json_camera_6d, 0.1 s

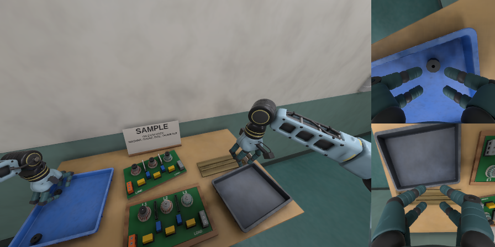R 231 145 503, 0 81 58, -96 16 -23, 24, tips 19 -20 131, 19 20 131, -19 20 131, -19 -21 131. L -554 305 550, 0 81 58, 11 -58 81, 32, tips 19 24 109, 19 -24 109, -19 -25 109, -19 25 109. Base. Camera 588, 0 -81 -58
{"right": {"position": [0.231, 0.145, 0.503], "rotation": [0.279, 0.562, -0.778, -0.960, 0.160, -0.229], "gripper": 0.024, "thumb": [0.019, -0.020, 0.131], "index": [0.019, 0.020, 0.131], "middle": [-0.019, 0.020, 0.131], "ring": [-0.019, -0.021, 0.131]}, "left": {"position": [-0.554, 0.305, 0.550], "rotation": [-0.993, -0.066, 0.094, 0.115, -0.581, 0.806], "gripper": 0.032, "thumb": [0.019, 0.024, 0.109], "index": [0.019, -0.024, 0.109], "middle": [-0.019, -0.025, 0.109], "ring": [-0.019, 0.025, 0.109]}, "base": [0.000, 0.000, 0.000]}

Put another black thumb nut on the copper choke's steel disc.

{"right": {"position": [0.231, 0.145, 0.503], "rotation": [0.279, 0.562, -0.779, -0.960, 0.160, -0.229], "gripper": 0.024, "thumb": [0.019, -0.020, 0.131], "index": [0.019, 0.021, 0.131], "middle": [-0.019, 0.020, 0.131], "ring": [-0.019, -0.021, 0.131]}, "left": {"position": [-0.554, 0.318, 0.558], "rotation": [-0.992, -0.071, 0.100, 0.122, -0.581, 0.805], "gripper": 0.032, "thumb": [0.019, 0.024, 0.109], "index": [0.019, -0.024, 0.109], "middle": [-0.019, -0.025, 0.109], "ring": [-0.019, 0.025, 0.109]}, "base": [0.000, 0.000, 0.000]}
